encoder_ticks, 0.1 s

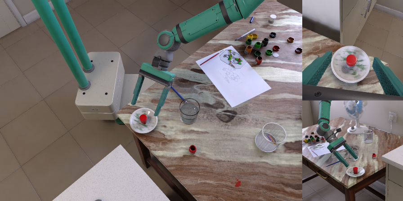R joints 29 95 135 140 3 -47 83, 21 -464 90, -34 -65 -68, -89 46 0, 96. Camera 136 -945 944, -9 51 -85, 100 6 -7
2376,3128,3589,3638,2086,1509,2996,96

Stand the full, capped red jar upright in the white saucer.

2370,3175,3565,3667,2052,1524,2989,119
